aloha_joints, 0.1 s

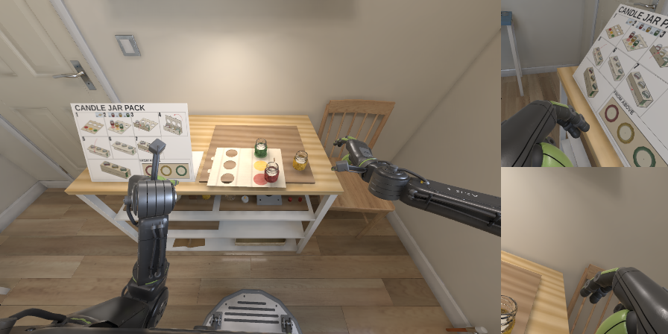R joints 82 71 -100 119 1 -48 107, 561 -292 132, 59 14 -80, 81 -21 55, 77, tips 15 1 124, 24 93 125, 6 93 125, -10 41 66, -21 39 59. L joints 14 8 -11 141 -37 -115 87, 419 288 134, 67 -2 -74, -4 -100 0, 71, tips 15 -4 124, 24 -90 126, 7 -90 125, -10 -40 66, -22 -39 59. Torso joints 344. Base. Head 2 46. Camera 102 1 534, 70 3 -72, 4 -100 0
[0.237, 0.135, -0.198, 2.466, -0.654, -2.004, 1.510, 0.74, 0.015, -0.004, 0.124, 0.024, -0.090, 0.126, 0.007, -0.090, 0.125, -0.010, -0.040, 0.066, -0.022, -0.039, 0.059, 1.439, 1.237, -1.750, 2.071, 0.011, -0.845, 1.876, 0.80, 0.015, 0.001, 0.124, 0.024, 0.093, 0.125, 0.006, 0.093, 0.125, -0.010, 0.041, 0.066, -0.021, 0.039, 0.059, 0.344, 0.000, 0.000, 0.000, 0.035, 0.796]

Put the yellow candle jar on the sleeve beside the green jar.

[0.236, 0.135, -0.199, 2.466, -0.654, -2.004, 1.511, 0.74, 0.016, -0.003, 0.124, 0.024, -0.090, 0.125, 0.007, -0.090, 0.126, -0.010, -0.040, 0.065, -0.021, -0.039, 0.058, 1.467, 1.113, -1.725, 1.993, 0.194, -0.987, 1.864, 0.80, 0.015, 0.001, 0.124, 0.024, 0.093, 0.125, 0.006, 0.093, 0.125, -0.010, 0.041, 0.066, -0.021, 0.039, 0.060, 0.344, 0.000, 0.000, 0.000, 0.035, 0.796]
